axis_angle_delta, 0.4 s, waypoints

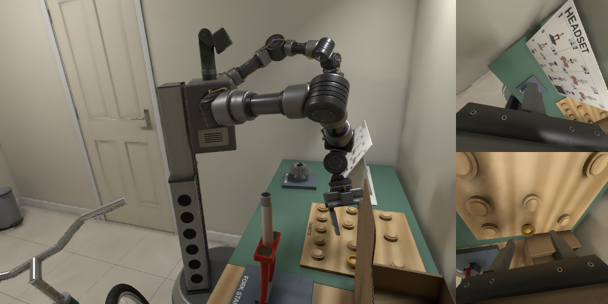R 446 -504 860, 5 -51 -86, 99 -10 12, 70. L 631 140 1124, 0 0 -100, 30 -95 0, 0. Base. Camera 79 -1183 1390, 2 94 -33, 100 -5 -8

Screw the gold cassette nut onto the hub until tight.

right position: -1.3 -3.1 -3.0; rotation: -0.30 0.51 0.81 13.5
left position: 0.0 0.0 0.0
base: 0.0 0.0 0.0
